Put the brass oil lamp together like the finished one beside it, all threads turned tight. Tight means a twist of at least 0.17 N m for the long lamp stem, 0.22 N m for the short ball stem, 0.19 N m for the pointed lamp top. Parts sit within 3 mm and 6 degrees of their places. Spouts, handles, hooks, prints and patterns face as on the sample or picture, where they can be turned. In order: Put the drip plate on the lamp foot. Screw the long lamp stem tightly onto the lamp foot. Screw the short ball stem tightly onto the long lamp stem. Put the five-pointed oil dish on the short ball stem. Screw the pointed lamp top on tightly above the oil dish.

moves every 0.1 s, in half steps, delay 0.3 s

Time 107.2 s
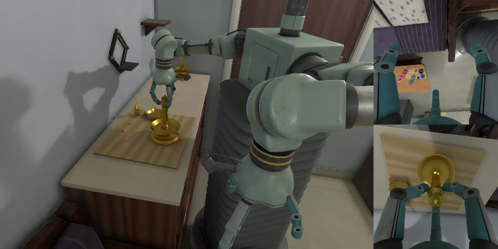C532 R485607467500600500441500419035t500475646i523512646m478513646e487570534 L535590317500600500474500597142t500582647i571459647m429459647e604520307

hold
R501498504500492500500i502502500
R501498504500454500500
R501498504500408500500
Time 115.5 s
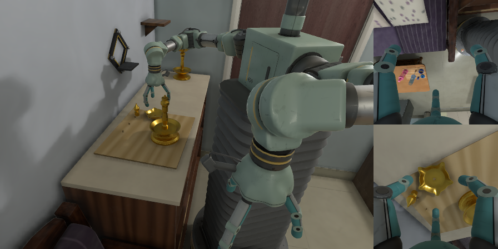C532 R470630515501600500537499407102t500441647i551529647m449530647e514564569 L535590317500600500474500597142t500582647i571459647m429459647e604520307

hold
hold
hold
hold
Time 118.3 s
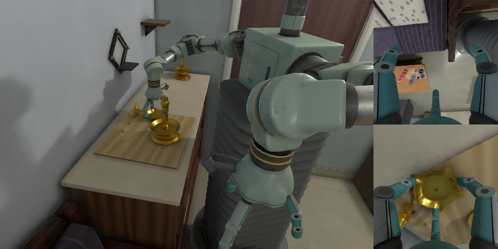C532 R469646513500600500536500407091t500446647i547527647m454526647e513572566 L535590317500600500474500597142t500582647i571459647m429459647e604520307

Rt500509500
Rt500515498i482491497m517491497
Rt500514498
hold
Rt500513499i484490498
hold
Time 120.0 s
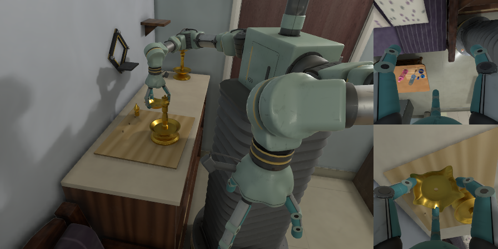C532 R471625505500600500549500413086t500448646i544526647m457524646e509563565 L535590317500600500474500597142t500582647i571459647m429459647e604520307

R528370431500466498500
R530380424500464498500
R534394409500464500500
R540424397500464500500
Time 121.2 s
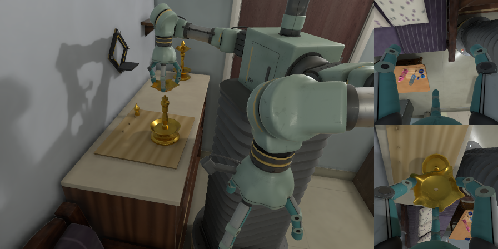C532 R485587467500600501586500449086t500448646i544526647m457524646e486545535 L535591316500600500474500597142t500582647i571459647m429459647e604520307

hold
hold
hold
hold
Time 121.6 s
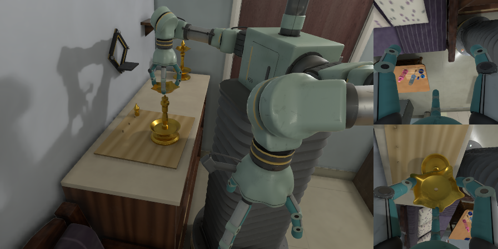C532 R485588467500600500586500449086t500448646i544526647m457524646e486546535 L535590317500600500474500597142t500582647i571459647m429459647e604520307

hold
hold
hold
R503498503
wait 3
R502506501
R502516501
R502522501
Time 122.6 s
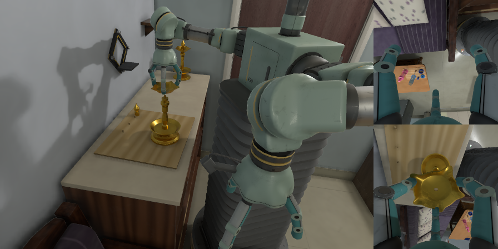C532 R485589467500600500586500449086t500448646i544526647m457524646e486546535 L535590317500600500474500597142t500582647i571459647m429459647e604520307

R500522502
R502516501
R502512501
R502510501
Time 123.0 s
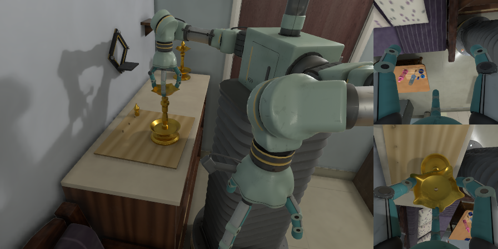C532 R485591467500600500586500449086t500448646i544526647m457524646e486547535 L535590317500600500474500597142t500582647i571459647m429459647e604520307

R502508501
hold
hold
hold
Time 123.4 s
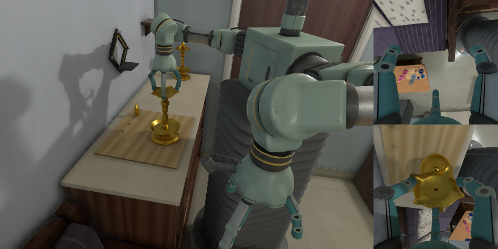C532 R485594467500600500586500449086t500448646i544526647m457524646e486549535 L535590317500600500474500597142t500582647i571459647m429459647e604520307

R503498503
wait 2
R500506502
R502514501t500510499i488492499m512493499
R503514503t500503500i496497500m504498500
R503508503t500499500i501500500m499500500
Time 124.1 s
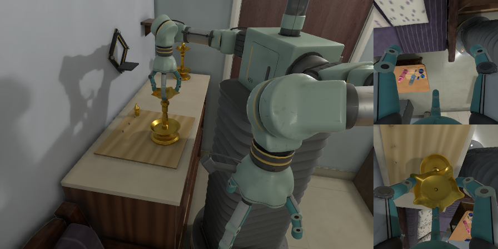C532 R485595467500600500586500449086t500448646i544525647m457524646e486550535 L535590317500600500474500597142t500582647i571459647m429459647e604520307

Rt500498500i501501500m498501500
Rt500497500i502502500m498502500
Rt500496500i503502500m497502500
Rt500494500i505503500m494504500
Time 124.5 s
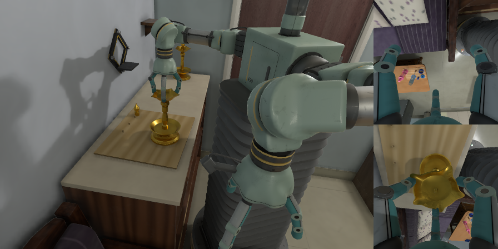C532 R485597467500600500586500449089t500447646i546526647m455525646e486551536 L535590317500600500474500597142t500582647i571459647m429459647e604520307

Rt500497500i504502500
hold
hold
hold
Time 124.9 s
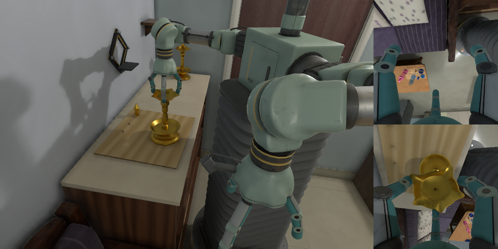C532 R485597467500600500586500449099t500441647i550529647m451528647e486551536 L535590317500600500474500597142t500582647i571459647m429459647e604520307

hold
R500484502
R500472502t500503500i498499500m502499500
R500460502t500506500i495498500m505497500
R502460501500494500500t500505500i498499500m503498500
R502470501500460500500t500502500i498499500m503499500
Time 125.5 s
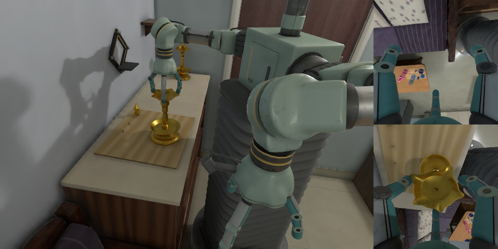C532 R485596467500600500586500449101t500442647i551529647m449529647e486550535 L535590317500600500474500597142t500582647i571459647m429459647e604520307

R503482503500424500500t500505500i493496500m507496500
R501494504500394500500t500501500i496497500m504498500
R501498504498382500500t500501500i496497500m504498500
R500498502498378499500t500502500i498499500m502499500
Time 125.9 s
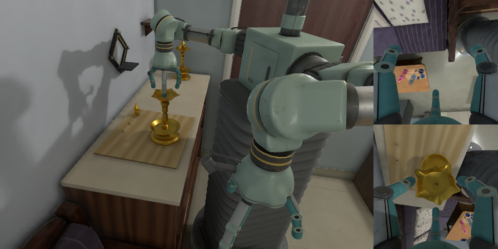C532 R485591467500600500591500458093t500446647i548528647m453527647e486547535 L535590317500600500474500597142t500582647i571459647m429459647e604520307

R502498501498376499500t500506499i493496499m507496499
R502498501500376500500t500505500i496498500m503498500
R501498504500382500500t500505500i496498500m504498500
R493498514500410500500t500500501i499500500m501499500
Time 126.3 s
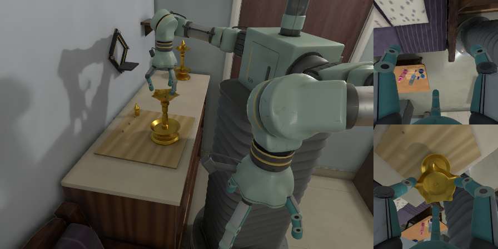C532 R485591467500600500597500523083t500450646i543525647m458524647e487542536 L535590317500600500474500597142t500582647i571459647m429459647e604520307

R484498525500442500500t500504500i494497500m506496500
R465498548498462500500t500503500i497498500m503498500
R449500567498466500500t500505500i496497500m504498500
R437506584498460500500t500505500i497498500m503499500
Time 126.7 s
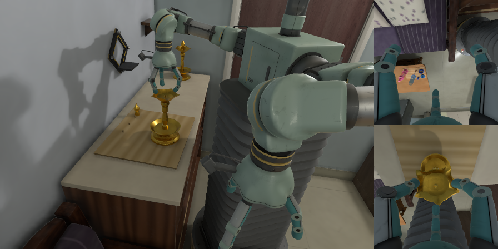C532 R484590467501600500566499575073t500454647i538522646m462522646e488538537 L535591317500600500474500597142t500582647i571459647m429459647e604520307

R430516590500456500500t500505500i496498500m504498500
R430532590500452502500t500505500i496498500m504498500
R431546586500452502500t500505500i496498500m504498500
R436560582500450502500t500505500i496498500m504498500
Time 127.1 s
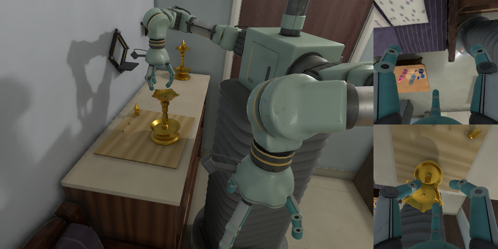C532 R476591478501600500549500587062t500460647i534519647m467519646e492538545 L535590317500600500474500597142t500582647i571459647m429459647e604520307

R438568580500450500500t500502500m502499500
R439574577500450500500t500506499i493496498m507496498
R439576577500452500500t500502500i498499500m502499500
R441576577500452502500t500506498i493496498m507496498
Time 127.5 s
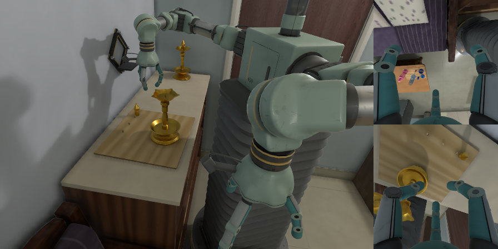C532 R463601493501600500520500598051t500466647i529517647m471517646e499541554 L535590317500600500474500597142t500582647i571459647m429459647e604520307

R441576577500452502500t500499500i502501501m498501501
R444572572500454502500
R451568566500458502500
R466558546500470502500t500499501
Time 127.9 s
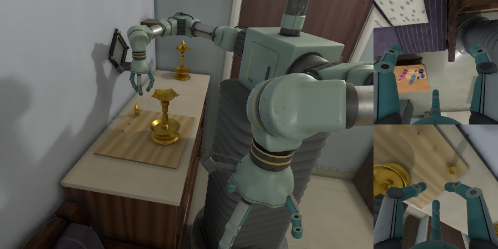C532 R454612504501600500496500600040t500471645i524514645m476514645e500545557 L535590317500600500474500597142t500582647i571459647m429459647e604520307

R482548527
R494530510
hold
hold
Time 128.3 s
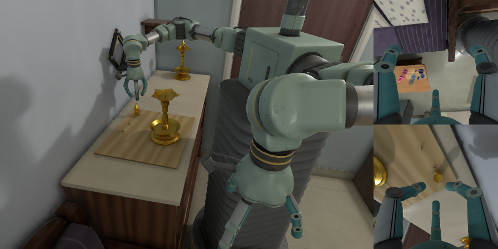C532 R446623514501600500475500597047t500468646i527516647m473516646e500550557 L535590317500600500474500597142t500582647i571459647m429459647e604520307

hold
hold
hold
hold
hold
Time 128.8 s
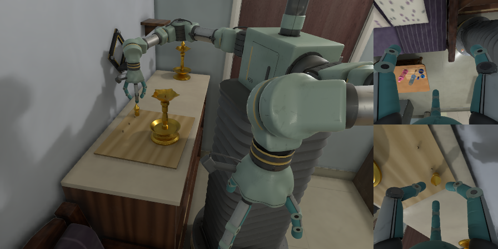C532 R446626515500600500473500596047t500468647i527516647m473516646e500552557 L535590317500600500474500597142t500582647i571459647m429459647e604520307

hold
R502496500
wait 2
R502514500
R501532498t500504500i497498500m503498500
R501556498t500503499i496498499m503498499
R500568498t500509497i490494496m510494496
R500566500t500502500i498499500m501499500
R502552500t500506499i493496498m507496498
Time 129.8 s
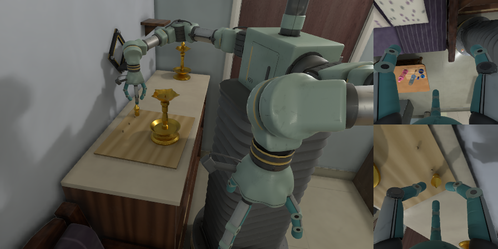C532 R446629514500600500473500596044t500470647i526515647m474515646e500553557 L535590317500600500474500597142t500582647i571459647m429459647e604520307

R502528500t500497501i503502502m496502502
Rm497501502
Ri505503502m496502502
R502498501t500503501i498499501m502499501
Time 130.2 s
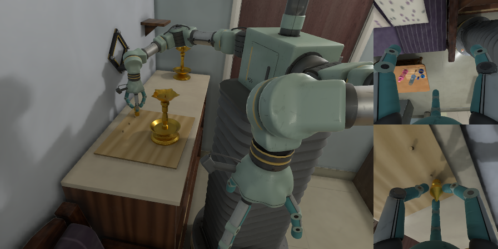C532 R445640514500600500473500596030t500476645i519511645m480512645e498558555 L535590317500600500474500597142t500582647i571459647m429459647e604520307

Rt500510500i492495500m509495500
Rt500503499i494496498m506497498
Rt500502500i498498500m502499500
Rt500503499i496498498m504498498
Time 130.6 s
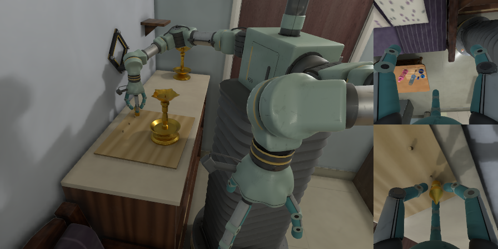C532 R445640514500600500473500596035t500475646i522513647m478513647e498559555 L535590317500600500474500597142t500582647i571459647m429459647e604520307

Rt500510497i488493495m512493495
Rt500515494i480489490m520489490
Rt500515493i479488488m521488488
Rt500515493
Rm520489489
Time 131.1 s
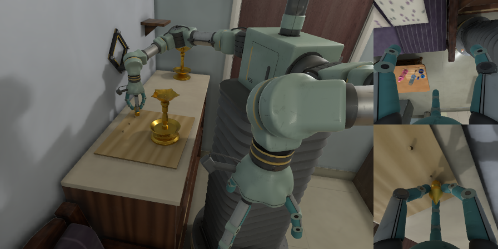C532 R445641514500600500473500596025t500480646i518510646m482510646e498559555 L535590317500600500474500597142t500582647i571459647m429459647e604520307

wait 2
R502482500
R504464499500498500500
R510434489498490500500
R521414478498480500500
R534398462500468500500
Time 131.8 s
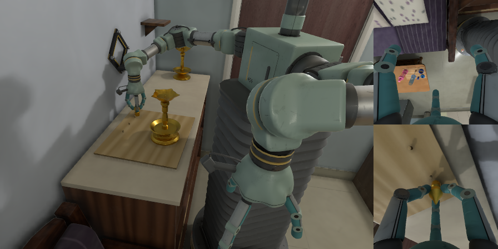C532 R445640514500600500473500596024t500480646i518509646m483510646e498559555 L535590317500600500474500597142t500582647i571459647m429459647e604520307

R545392451500460500500
R550392444500454500500
R551392441500452500500
R551394441500452498500
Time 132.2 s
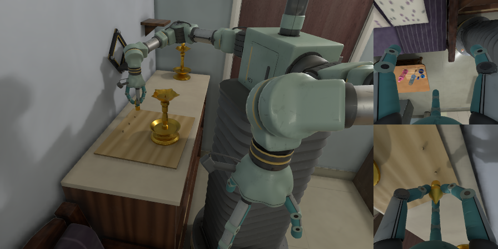C532 R448629511500600500465500594024t500480646i518509646m483510646e500553557 L535590317500600500474500597142t500582647i571459647m429459647e604520307

R551394441500452498500
R553394441500452498500
R553394441500452500500
R553394441500452500500
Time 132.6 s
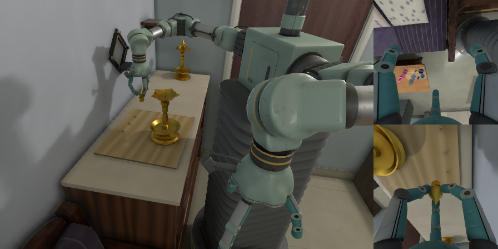C532 R455612502499600500442500581024t500480646i518509646m483510646e500544556 L535590317500600500474500597142t500582647i571459647m429459647e604520307

R553396439500452500500
R556406436500450500500
R561422431500450500500
R569444422500452498500
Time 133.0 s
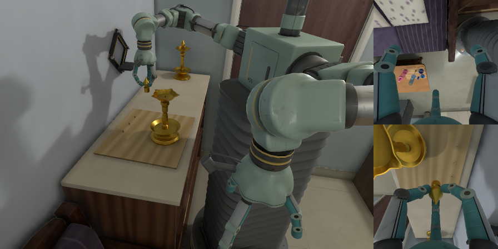C532 R464595492500600500422500562024t500480646i518509646m483510646e499535553 L535590317500600500474500597142t500582647i571459647m429459647e604520307

R574464417500452498500
R572484418500456500500
R566500425500460500500e472484439
R547516449500474500500e476498456
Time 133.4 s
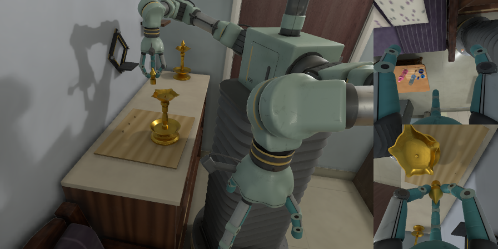C532 R473581480500600500407500538024t500480646i518509646m483510646e497526547 L535590317500600500474500597142t500582647i571459647m429459647e604520307

R528526472500480498500e483508473
R513524493498458499500e493506489
R504514501498424499500e499500496
R503504503498396500500
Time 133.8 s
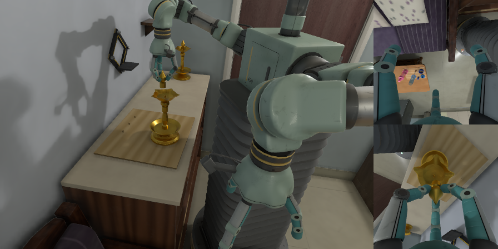C532 R484581468500600500401500516024t500480646i518509646m483510646e492523537 L535591317500600500474500597142t500582647i571459647m429459647e604520307

R503496503498390500500
R502494501500418500500
R502496501500454500500
hold
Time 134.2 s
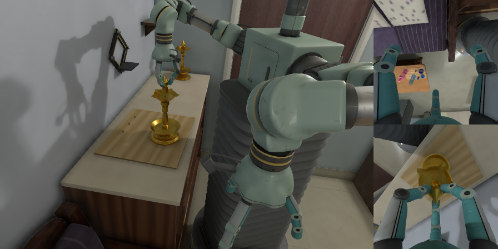C532 R485584466500600500404500474024t500480646i518509646m483510646e492523536 L535590317500600500474500597142t500582647i571459647m429459647e604520307

hold
hold
R501496504i479490489
hold
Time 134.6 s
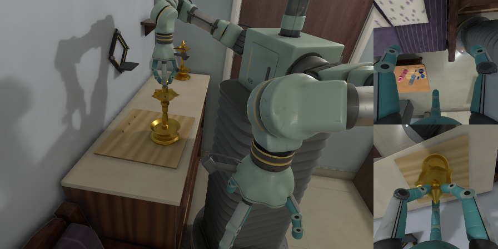C532 R485584466500600500415500448024t500480646i518509646m483510646e492523536 L535591317500600500474500597142t500582647i571459647m429459647e604520307

hold
hold
hold
hold
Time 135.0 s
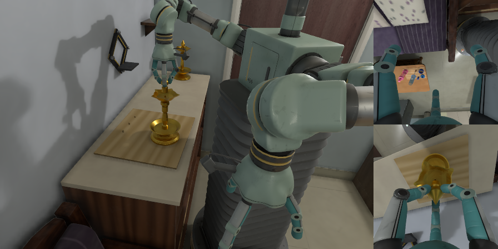C532 R485584466500600500415500448024t500481646i517510646m483510646e492523536 L535590317500600500474500597142t500582647i571459647m429459647e604520307

hold
hold
R503498503
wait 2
R501504506
R502510508
R502516508
R501516506
R501512504
R501508504
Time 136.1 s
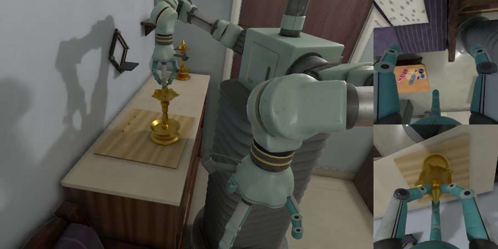C532 R485585467500600500415500448024t500481646i517510646m483510646e492523537 L535591317500600500474500597142t500582647i571459647m429459647e604520307

R502506501
R502506501
R502506501
R503506503
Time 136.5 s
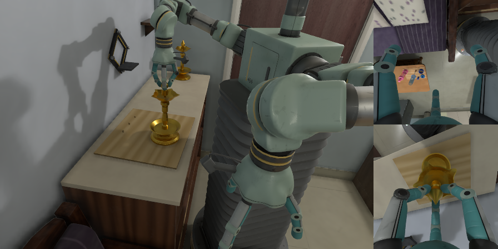C532 R485588467500600500415500448024t500481646i517510646m483510646e492525537 L535590317500600500474500597142t500582647i571459647m429459647e604520307

hold
R501500504
hold
hold
